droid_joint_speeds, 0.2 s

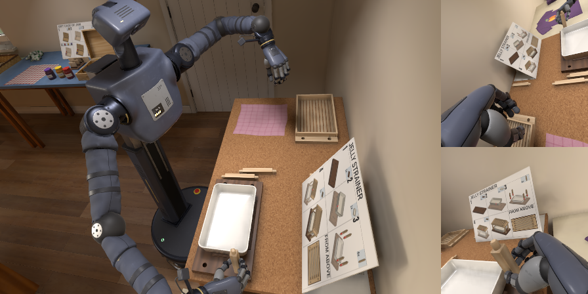R joints 38 44 -31 46 124 -75 -28, 576 -328 103, -24 84 -49, 95 30 5, 17, tips 16 31 124, 21 63 125, 4 62 125, -12 58 122, -28 60 109. L joints 31 90 -17 119 100 -65 -5, 439 350 311, 1 0 -100, -82 57 -1, 23, tips 15 -28 124, 21 -65 125, 4 -66 125, -13 -66 122, -27 -68 109. Torso joints 733. Base. Camera 822 -583 917, -45 57 -68, 86 49 -16

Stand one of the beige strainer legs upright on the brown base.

[-0.02, 0.01, 0.01, 0.04, 0.01, 0.01, 0.01, 0.98, 0.004, -0.045, 0.015, 0.005, 0.026, 0.006, -0.002, 0.014, 0.003, 0.000, 0.000, 0.000, 0.000, 0.000, 0.000, 0.00, 0.01, 0.00, 0.00, 0.01, 0.01, 0.00, 0.76, 0.000, 0.000, 0.000, 0.000, 0.000, 0.000, 0.000, 0.000, 0.000, 0.000, 0.000, 0.000, 0.000, 0.000, 0.000, -0.001, 0.000, 0.000, 0.00]
